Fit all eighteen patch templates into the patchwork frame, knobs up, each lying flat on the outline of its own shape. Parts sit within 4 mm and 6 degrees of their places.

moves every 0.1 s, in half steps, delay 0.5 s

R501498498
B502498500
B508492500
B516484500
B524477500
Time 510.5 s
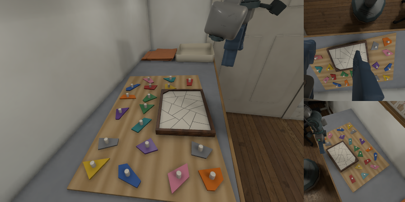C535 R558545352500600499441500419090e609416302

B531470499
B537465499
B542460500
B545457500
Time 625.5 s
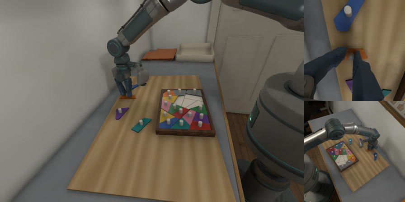C535 R465603405500600499590499456022e543490377

R503480499
R504460500502498501500
R513444498500494500500
R525442494500488500500
R547454488501478498500
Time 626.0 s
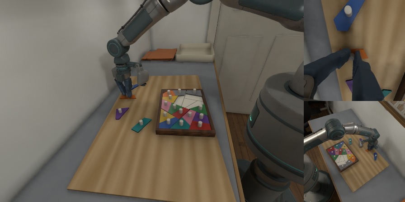C535 R465603405500600499590499456012e543491377

R568470480501464498500
R587486475501454498500
R601494471499446497500
R606496470499444497500
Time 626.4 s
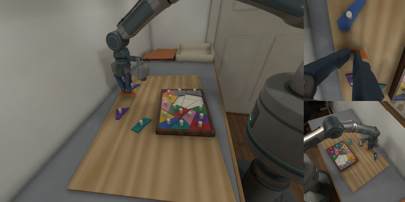C535 R468592405500600500593500462012e546482376

R607496468500444496500
R607496468500442496500
R606498470500442496500
R606498470499444497500
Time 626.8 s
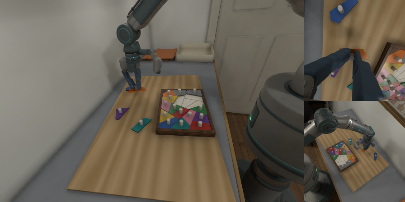C535 R487590399500600500600500498012e556466373

R603498468499446497500
R593498472500450496500
R576498478500458496500
R550502486499474497500
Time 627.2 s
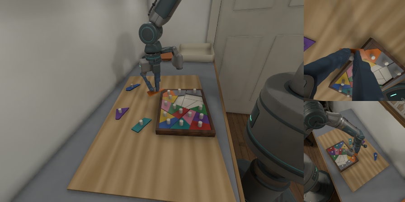C535 R507590393501600501593498536012e566453370

R528508491499486497500
R514522496
R505532499
R502522501
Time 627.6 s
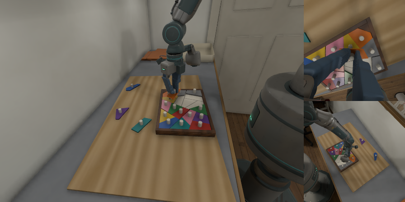C535 R527590387502600501573497568012e575445367

R500506500
hold
hold
R503506499
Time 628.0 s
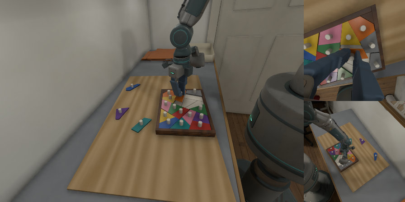C535 R530595386504600501569496572012e573446368

R501516498501500503500
R497512501
R495504501
R496500500
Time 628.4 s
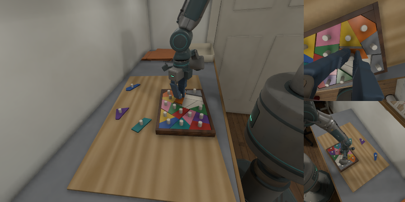C535 R530595386504600501569497572012e572447368

R498500499500502500510
R500500500500502500507
hold
hold
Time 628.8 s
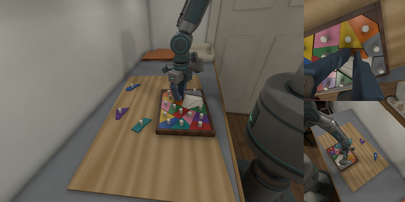C535 R529598386503600502569497572012e570449369

R500498500
hold
hold
R502476501
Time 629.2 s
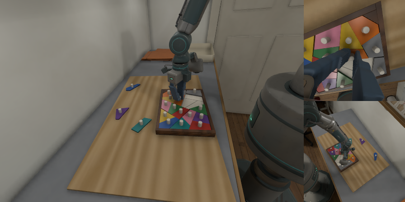C535 R529598386503600501570497572019e570449369

R502456504
R498458503
R488474509499504502504
R464488525499510502500
R444494544500514500500
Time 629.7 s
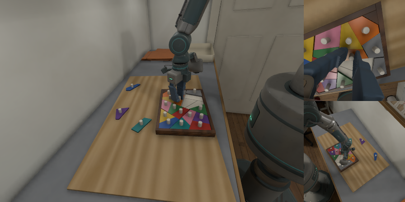C535 R529598386503600501570497572019e571448368

R423498559500520500500
R410498570499524502500
R404498576499526502500
R404496576501526503500
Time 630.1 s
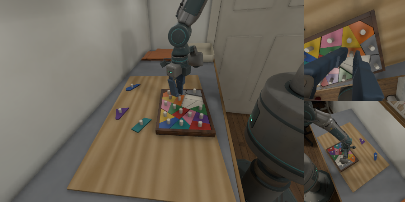C535 R526591388502600501571498570019e574446368

R404496576501526503500
R402496575501526503500
R402498575501526503500
R406500572501526503500
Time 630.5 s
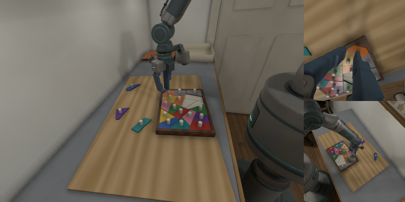C535 R508591401502600500582498558023e565456376

R419510562500522504500
R436518548500518504500
R458520531501512503500
R477518519501506503500
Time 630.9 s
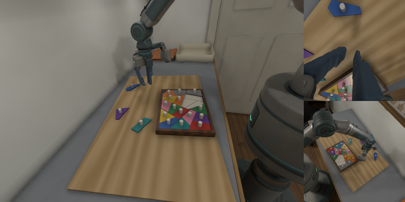C535 R487591418502600499591498541023e555473384

R490510508
hold
R503498499502500501500
hold
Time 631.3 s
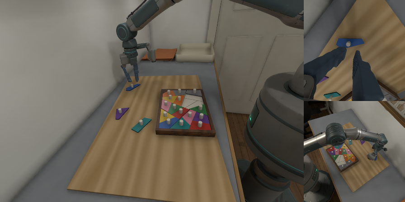C535 R470594430501600498597499526023e548493390

R503500499
R500516500
R500532500
R498532499
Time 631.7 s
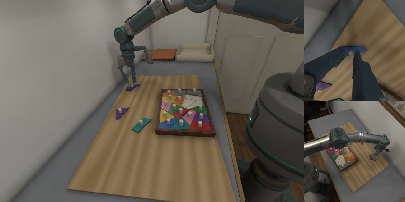C535 R468596432500600498597500524023e547496390

R499520497500500500485
R499508497
R501500498
hold
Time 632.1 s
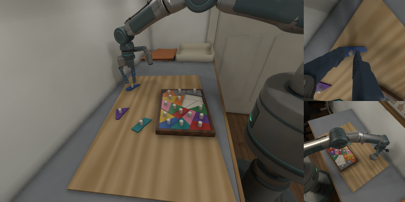C535 R468599432501600499597500524023e546499391

R503496499
R503480499
R505462499
R510444494501508503500
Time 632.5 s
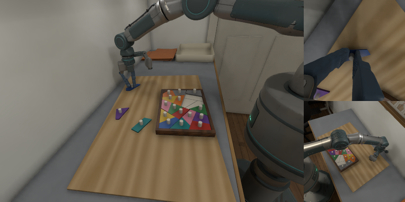C535 R467603432501600499597499524012e545502391

R518440490499518502500
R531452479500534500500
R543474470500550500500
R557486459500564500500
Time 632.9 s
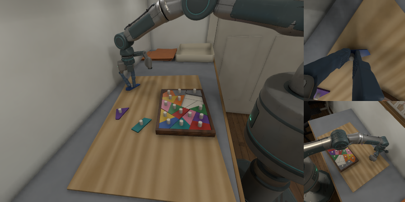C535 R467601432501600499597500524012e546499391

R565492453498576499500
R569496450497580501500
R568498452497582501500
R568498452497582501500
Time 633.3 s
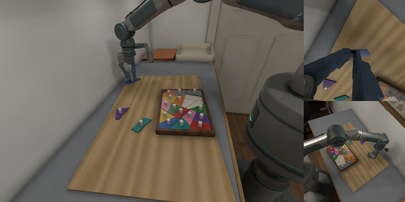C535 R471591428499600499600501505012e551484388

R567498449498580499500
R567496449497580498500
R567496449496582500500
R566498451497582501500
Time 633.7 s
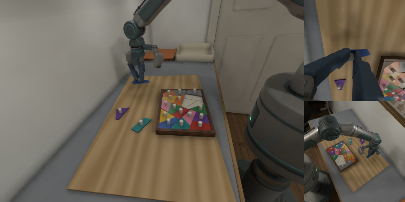C535 R485590419498600500586502450012e558468382

R566498451497582501500
R566496448497582501500
R566496448497580501500
R565498450497580501500
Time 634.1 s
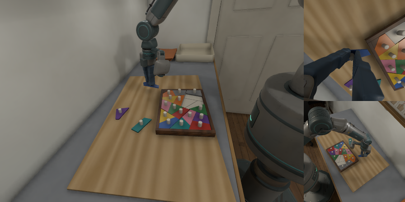C535 R499590408498600500541501409012e565457377

R565498450497582501500
R565498450497582501500
R566498451497582501500
R564498452496582500500
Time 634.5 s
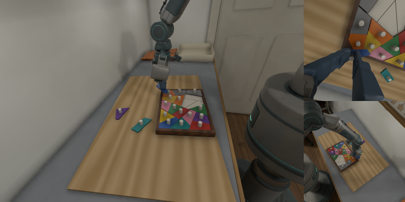C535 R514590397498600500479500402012e571449371

R561498452496580500500
R556498456497570501500
R546498465498558499500
R532502477498538499500
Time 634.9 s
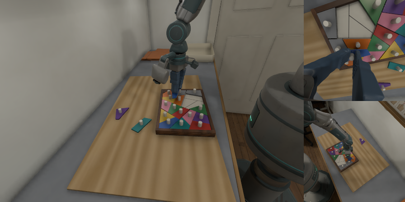C535 R527590386497600501426498433012e578443366

R519510488498522499500
R508522495
R503532499
R503522499
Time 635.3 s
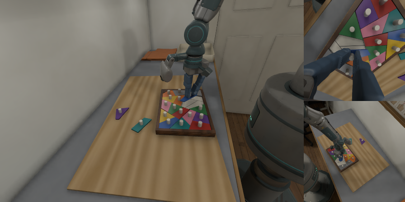C535 R540589376497600501402497483012e583439362

hold
R503496499
hold
hold
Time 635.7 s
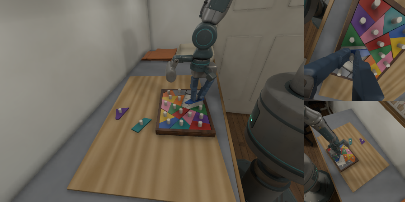C535 R543593374498600500400498497012e579441362

hold
R503500499
R501502498500498500500
R501508498
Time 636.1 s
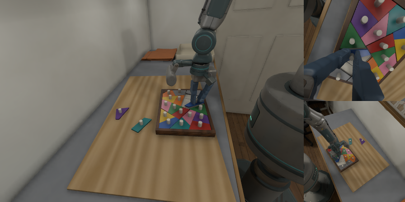C535 R543595374498600500400498497012e578441363

R503512499
R503508499
R504502498
R505500496
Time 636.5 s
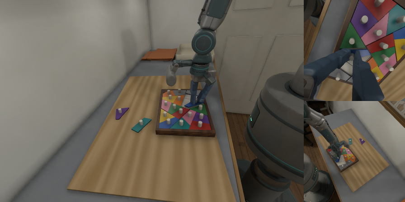C535 R543596374498600500400498497012e578442363

hold
hold
R501500498499500502510
R501500498499500502507
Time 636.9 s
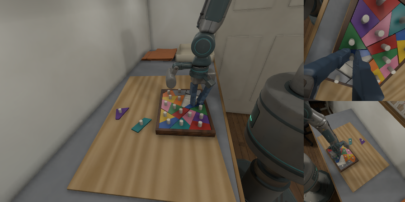C535 R543598373498600500400498496012e576443363

hold
R503500499
R503494499
R500476500
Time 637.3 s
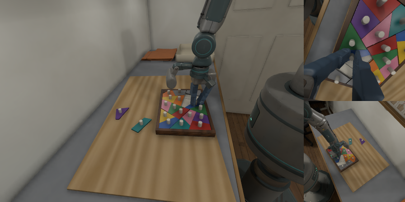C535 R543598373498600500400498496012e576443363

R497460501
R496462500500498500500
R487474499501492498504
R462486498501480498500
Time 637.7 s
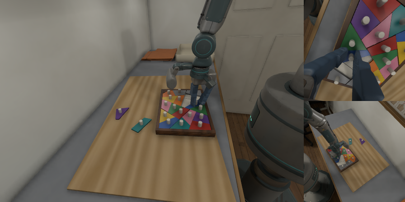C535 R543597373498600500400498496019e576443363

R436494499501468498500
R410498498501456498500
R393498497500446500500
R386498496502444501500
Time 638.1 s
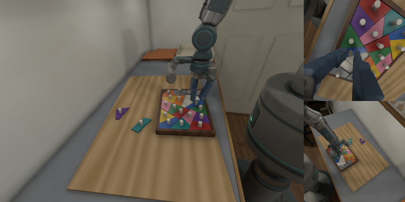C535 R542591373498600500400498493021e581439361

R386498496502444501500
R385496497500444500500
R385496497500444500500
R387498498499444502500
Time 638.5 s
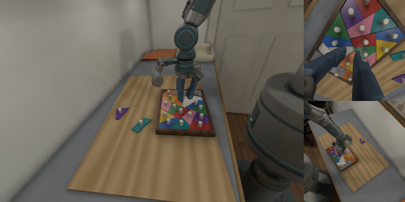C535 R523591373499600500407499462023e573445360

R387498498499444502500
R384496499501444503500
R389498499502446501500
R406508498500454500500
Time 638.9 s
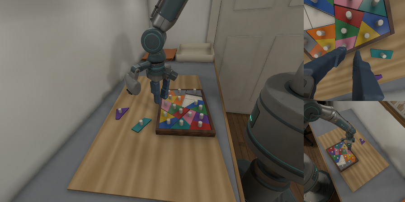C535 R497591372500600501432501427023e561455359

R427518498499464502500
R452522499499474502500
R472518500501486503500
R488508500501494503500
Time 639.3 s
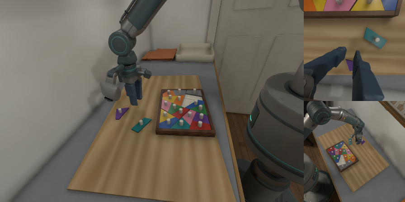C535 R472591371501600501468501405023e549470358

hold
hold
hold
R503516502
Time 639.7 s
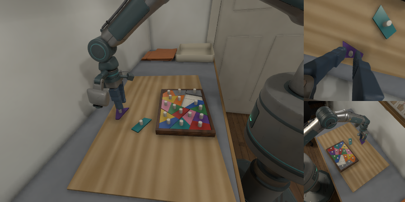C535 R460596371501600500489500401023e542482358

R503534502
R502534504
R501520505499500502485
R504506505
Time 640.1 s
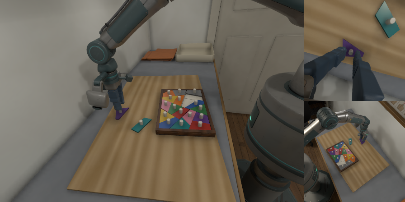C535 R459596371500600500490500401023e541483358

hold
hold
hold
hold
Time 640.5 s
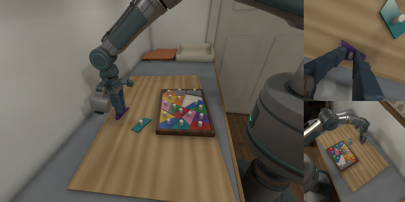C535 R459603371500600500489500401023e540487359

R503496499
R503480499
R504462500
R513444501500502500500
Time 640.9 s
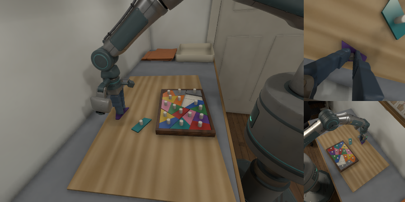C535 R459603372500600500489500401012e540486359

R528440503500506500500
R555454505500510500500
R579472507498516499500
R603486510498520499500
R619492510498522499500
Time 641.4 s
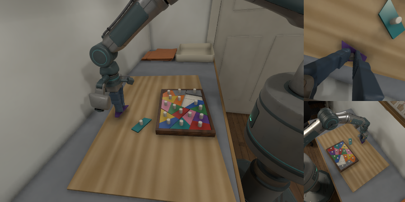C535 R460597371500600500489500401012e542482359

R628496511498524499500
R627498513498524499500
R627498513498524499500
R626498512498524499500
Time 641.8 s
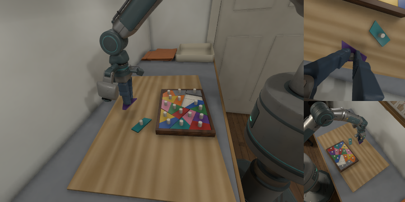C535 R476590373499600499478499402012e552466360

R626498512499524497500
R624498511499522497500
R611498510500520500500
R592498510500518500500
